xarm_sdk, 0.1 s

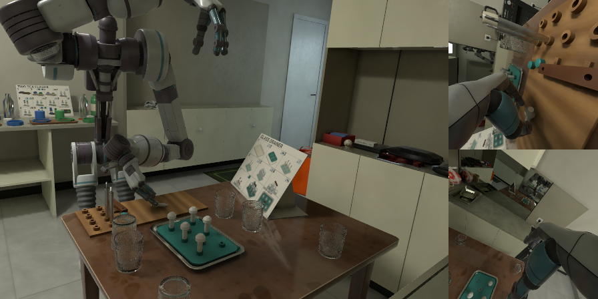R 682 122 622, 0 0 -100, 100 0 0, 119, tips 21 -14 152, 30 130 154, 6 130 155. L 344 95 52, 11 64 -76, -98 19 2, 25, tips 21 -26 153, 23 -89 155, 9 -55 93. Base. Camera 1494 -330 572, -81 53 -24, 53 85 7
right.set_servo_cartesian([682.1, 122.5, 621.6, 179.9, -0.1, 90.0])
right.set_gripper_position(850)
right.move_thumb(21.3, -13.6, 151.9)
right.move_index(29.9, 129.6, 153.6)
right.move_middle(5.7, 130.3, 154.5)
left.set_servo_cartesian([344.3, 95.2, 52.3, 178.7, 40.8, -102.1])
left.set_gripper_position(181)
left.move_thumb(21.4, -26.2, 153.2)
left.move_index(22.5, -89.3, 154.9)
left.move_middle(8.8, -54.5, 93.0)
base.move(0.0, 0.0, 0.0)

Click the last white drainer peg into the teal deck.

right.set_servo_cartesian([682.7, 123.3, 620.6, 179.9, 0.0, 90.0])
right.move_thumb(21.2, -13.5, 151.9)
left.set_servo_cartesian([344.6, 96.6, 36.3, 178.8, 40.7, -102.2])
left.move_index(22.5, -89.2, 154.9)
left.move_middle(8.8, -54.7, 93.1)
base.move(-0.1, -0.1, 0.0)
